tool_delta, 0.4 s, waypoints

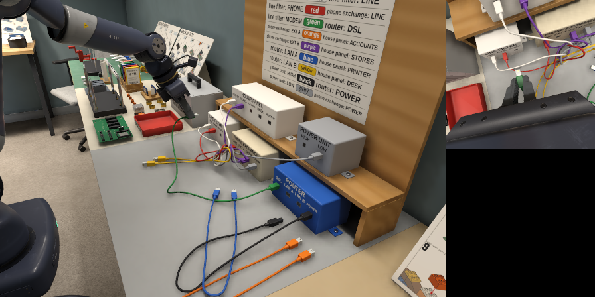R -102 349 868, 40 89 20, 45 0 -89, 13. Base. Camera 486, 0 48 88, 100 -1 0

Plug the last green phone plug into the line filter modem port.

R505494545500500500487
